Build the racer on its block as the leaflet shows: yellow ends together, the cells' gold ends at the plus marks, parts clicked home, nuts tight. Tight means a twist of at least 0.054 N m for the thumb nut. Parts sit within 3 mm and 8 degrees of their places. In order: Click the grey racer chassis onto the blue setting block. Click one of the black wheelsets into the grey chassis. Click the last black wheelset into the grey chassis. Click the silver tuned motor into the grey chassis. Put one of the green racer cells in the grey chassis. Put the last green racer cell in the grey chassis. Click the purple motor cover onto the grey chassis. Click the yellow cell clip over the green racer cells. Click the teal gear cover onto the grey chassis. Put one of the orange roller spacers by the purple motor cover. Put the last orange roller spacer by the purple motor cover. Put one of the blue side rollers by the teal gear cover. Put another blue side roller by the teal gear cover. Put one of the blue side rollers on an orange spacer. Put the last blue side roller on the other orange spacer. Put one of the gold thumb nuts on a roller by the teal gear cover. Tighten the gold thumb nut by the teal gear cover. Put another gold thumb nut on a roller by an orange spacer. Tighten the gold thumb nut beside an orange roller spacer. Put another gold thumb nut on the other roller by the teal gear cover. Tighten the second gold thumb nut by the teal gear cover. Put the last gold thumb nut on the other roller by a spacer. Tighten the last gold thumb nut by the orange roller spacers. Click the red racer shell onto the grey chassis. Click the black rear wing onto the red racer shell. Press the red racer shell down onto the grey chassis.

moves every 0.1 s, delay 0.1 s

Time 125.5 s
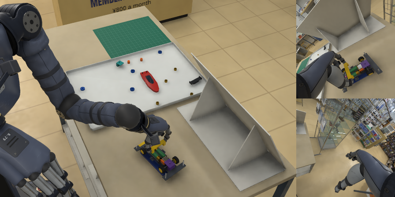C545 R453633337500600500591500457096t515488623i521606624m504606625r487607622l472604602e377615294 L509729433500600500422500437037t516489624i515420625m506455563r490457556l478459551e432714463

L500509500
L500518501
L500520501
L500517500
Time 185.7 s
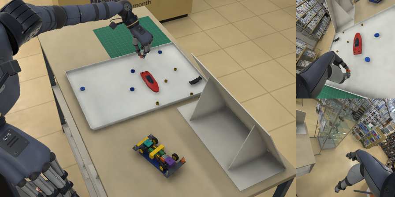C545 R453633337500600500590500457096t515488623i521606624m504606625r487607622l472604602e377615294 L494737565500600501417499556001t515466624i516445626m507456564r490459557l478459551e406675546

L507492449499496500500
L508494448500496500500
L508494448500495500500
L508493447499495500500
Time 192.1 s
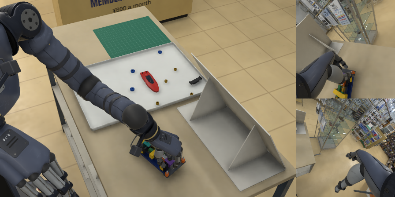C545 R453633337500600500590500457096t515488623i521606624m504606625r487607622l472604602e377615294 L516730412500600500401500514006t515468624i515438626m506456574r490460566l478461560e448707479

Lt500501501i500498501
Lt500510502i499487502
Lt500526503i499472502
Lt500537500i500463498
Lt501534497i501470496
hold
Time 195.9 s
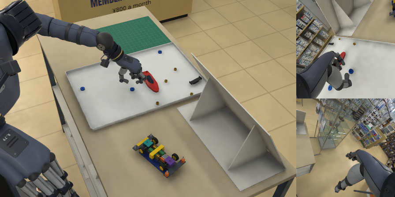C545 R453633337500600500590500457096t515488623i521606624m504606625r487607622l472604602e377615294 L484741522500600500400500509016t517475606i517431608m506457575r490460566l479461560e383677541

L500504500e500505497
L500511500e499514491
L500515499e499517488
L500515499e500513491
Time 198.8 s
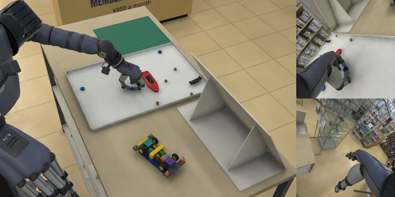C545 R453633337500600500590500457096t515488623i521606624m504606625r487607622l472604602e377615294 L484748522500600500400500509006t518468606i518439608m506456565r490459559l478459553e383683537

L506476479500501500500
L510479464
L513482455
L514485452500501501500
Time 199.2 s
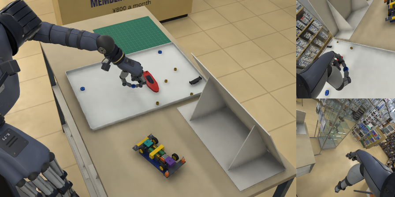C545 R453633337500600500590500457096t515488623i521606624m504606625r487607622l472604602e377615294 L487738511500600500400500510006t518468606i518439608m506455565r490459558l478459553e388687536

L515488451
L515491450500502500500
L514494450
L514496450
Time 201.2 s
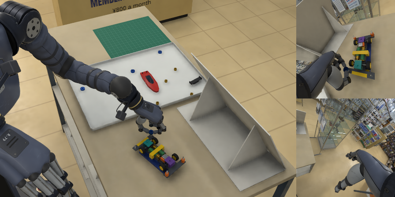C545 R453633337500600500590500457096t515488623i521606624m504606625r487607622l472604602e377615294 L504740454500600500401500514006t518468606i518439608m506455565r490459558l478459553e421709510

hold
hold
hold
L500504500
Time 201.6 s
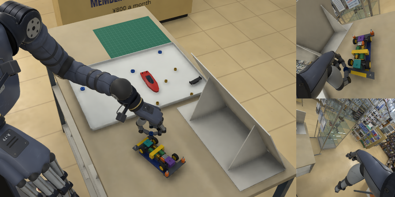C545 R453633337500600500590500457096t515488623i521606624m504606625r487607622l472604602e377615294 L504741453500600500401500514006t518468606i518439608m506455565r490459558l478459553e421709510

L500508500t500499500r500499499
L499507500i500501499
Lt500501500i500499500r500501500
Lt500503500i500497500r500501500
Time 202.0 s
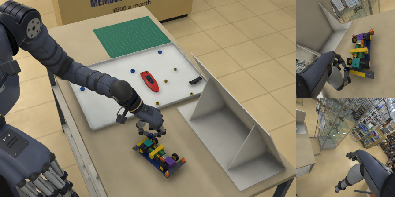C545 R453633337500600500590500457096t515488623i521606624m504606625r487607622l472604602e377615294 L503743453500600500401500514006t518468606i518439608m506455565r490458558l478459553e420709510

L500500500t500504500i500496500
Lm500501503r500500502l500500502
Li499498500m500501505l500501504
Lt499500500m500501507r500501506
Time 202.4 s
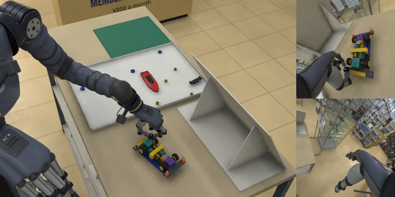C545 R453633337500600500590500457096t515488623i521606624m504606625r487607622l472604602e377615294 L503743453500600500401500514011t518472606i518435608m506456566r490459559l478459554e420709510

Lm500500506l500500502
Lm500500504r500500504l501501503
Lr500500502
Lm500500501r500500502
hold
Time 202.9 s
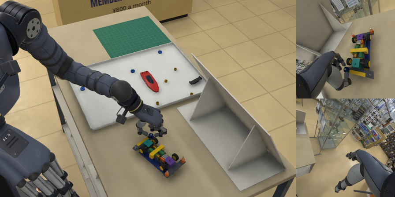C545 R453633337500600500590500457096t515488623i521606624m504606625r487607622l472604602e377615294 L503743453500600500401500514011t517472606i517435608m506457573r490460566l479461559e420709510

L500499500m500500501l500500501
L500491500
L499482502t500504500i500496500
L491477510500504500500
L481478519500508500500t500503500
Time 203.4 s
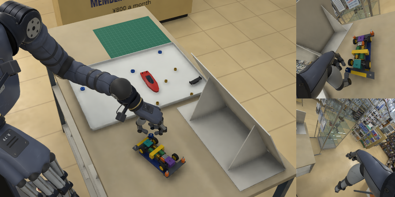C545 R453633337500600500590500457096t515488623i521606624m504606625r487607622l472604602e377615294 L503738454500600499401500515014t517474606i517433608m506457574r490460566l478461560e420708513

L471486528500512500500
L465493534500514500500
L462497536500515500500
L462498535500515500500
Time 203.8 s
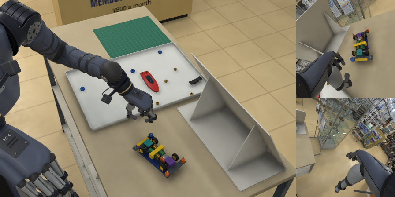C545 R453633337500600500591500457096t515488623i521606624m504606625r487607622l472604602e377615294 L490733467500600500405500532017t517475606i517431608m506457574r490460566l478461560e406695532

L463499535500515500500
L463501536500514501500
L462504536500512501500e454457516
L462505536500511501500e449470502
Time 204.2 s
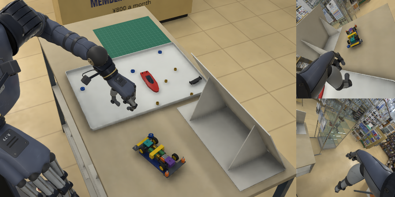C545 R453633337500600500591500457096t515488623i521606624m504606625r487607622l472604602e377615294 L474732482500600500415500552017t517475606i517431608m506457574r490460566l478461560e387675544

L462507536500510500500e447479492
L463508536501509500500e450485485
L463509536501509500500e451496475
L463510535500509501500e455506468
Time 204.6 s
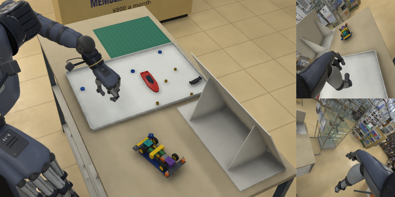C545 R453633337500600500590500457096t515488623i521606624m504606625r487607622l472604602e377615294 L460735496500600500422500562017t517475606i517431608m506457574r490460566l478461560e370668541

L463511535500508501500e462508467
L464511535500508500500e470507469
L465511534500508500500e477512470
L468510531501507500500e484517470
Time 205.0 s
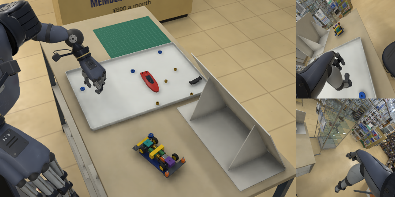C545 R453633337500600500590500457096t515488623i521606624m504606625r487607622l472604602e377615294 L442740513501600500431501572017t517475606i517431608m506457574r490460566l478461560e351672523

L475509524501505501500e491517476
L483507516500504501500e497513484
L492504508e500508492
L498501503
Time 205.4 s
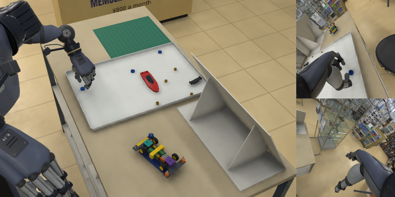C545 R453633337500600500591500457096t515488623i521606624m504606625r487607622l472604602e377614294 L432743522501600499436501577017t517475606i517431608m506457574r490460566l478461560e348678515

hold
L500500500
L500501499
L500508499
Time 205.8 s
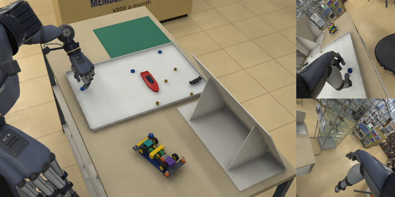C545 R453633337500600500590500457096t515488623i521606624m504606625r487607622l472604602e377614294 L432743523500600500436500577017t517475606i517431608m506457574r490460566l478461560e348678515

L500515499
L500517500
L500515500
L500509500
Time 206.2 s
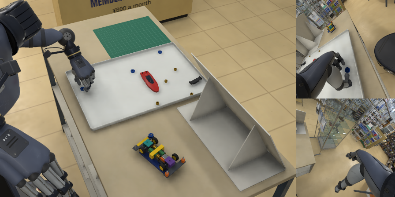C545 R453633337500600500590500457096t515488623i521606624m504606625r487607622l472604602e377614294 L432748522500600500436500577017t517475606i517431608m506457574r490460566l478461560e349680515

hold
hold
Lt500496500i500504500
Lt500495500
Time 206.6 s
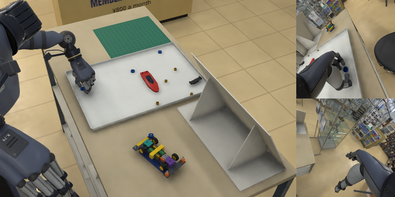C545 R453633337500600500590500457096t515488623i521606624m504606625r487607622l472604602e377614294 L432750522500600500436500577016t517475606i518432607m506457574r490460566l478461560e350681514

Li500504501
Li500504501
Li500504501
Lt500498500i500504500
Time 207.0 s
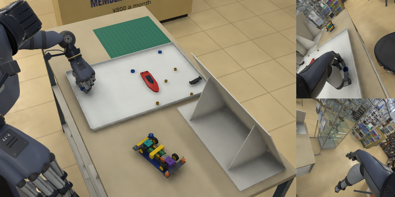C545 R453633337500600500590500457096t515488623i521606624m504606625r487607622l472604602e377614294 L432750522500600500436500577008t517470606i518437607m506457574r490460566l478461560e350681514

Lt500497500i500505500
Lt500497500
Lt500501500i500501500
Lt501498499i501502499m500500498r500500498l501500498
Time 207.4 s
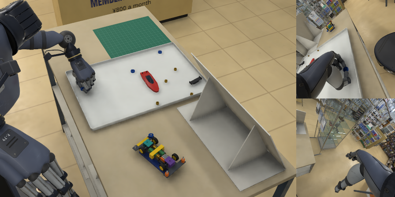C545 R453633337500600500590500457096t515488623i521606624m504606625r487607622l472604602e377614294 L432750522500600500436500577006t517469607i518439608m506457574r490460566l478461560e350681514

Lt501497498m500500497r500500497
Lt501496499i501503499m500500497l501500497
Li500504499m500500497r500500497
Lt500497499m500500497r500500497l500500498
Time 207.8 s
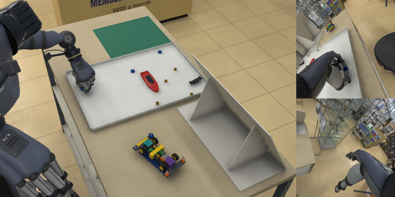C545 R453633337500600500590500457096t515488623i521606624m504606625r487607622l472604602e377614294 L432750522500600500436500577005t518468606i519439607m506457571r490460563l479461557e350681514

Lm500500497r500500497l500500498
Lm500500497r500500497l500500498
L500496500
L500491499m500500497r500499498l500499498
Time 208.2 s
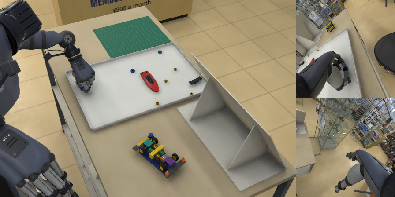C545 R453633337500600500590500457096t515488623i521606624m504606625r487607622l472604602e377615294 L432750522500600500436500577005t518468606i518440608m506457567r490460560l479460554e350681514

L503483496500501500500
L507478490500502500500
L516480477500505500500m500499499r500499499l500499499
L525484464500507500500
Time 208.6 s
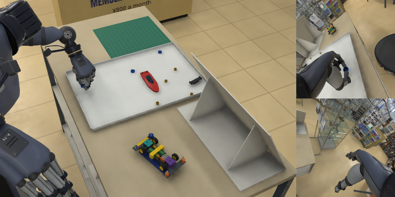C545 R453633337500600500590500457096t515488623i521606624m504606625r487607622l472604602e377614294 L434743519500600500438500578005t518468607i518440608m506457565r490459558l478459553e349679516

L530486458500508500500
L531487456500509500500e527523508
L531488456500509500500e533532501
L531489456500509500500e539529504
